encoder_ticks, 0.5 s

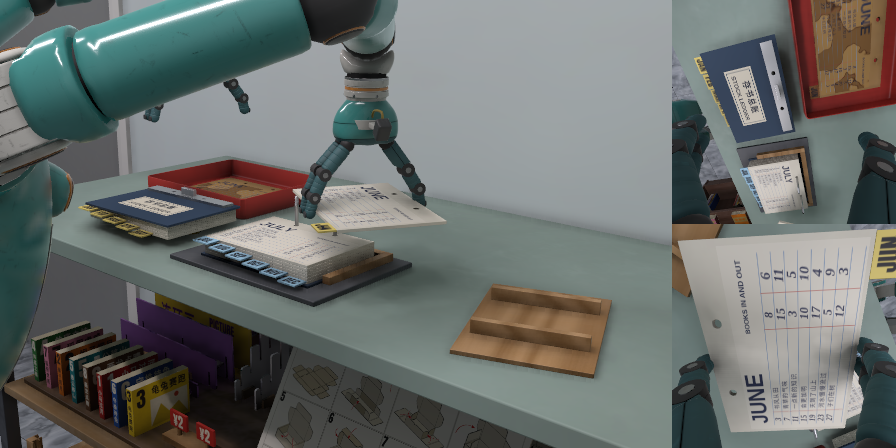R joints 128 61 -101 90 -68 79 68, 546 -171 114, 0 -1 -100, -96 29 0, 126, tips 0 -83 141, 12 82 142, -12 82 142. L joints 125 76 -84 99 -70 94 51, 499 242 192, -1 1 -100, 100 1 0, 126, tips 0 88 137, 12 -87 138, -12 -88 138. Torso joints 416. Base. Camera -123 -1059 406, 55 79 -28, 82 -57 1
3501,2738,903,3072,1270,2943,2818,126,0,-83,141,12,82,142,-12,82,142,3467,2915,1088,3177,1256,3117,2623,126,0,88,137,12,-87,138,-12,-88,138,416,0,0,2048

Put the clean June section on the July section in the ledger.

3505,2592,969,3097,1256,2947,2679,126,0,-76,144,12,77,144,-12,78,143,3467,2915,1088,3177,1256,3116,2624,126,0,87,137,12,-87,138,-12,-87,139,416,0,0,2048
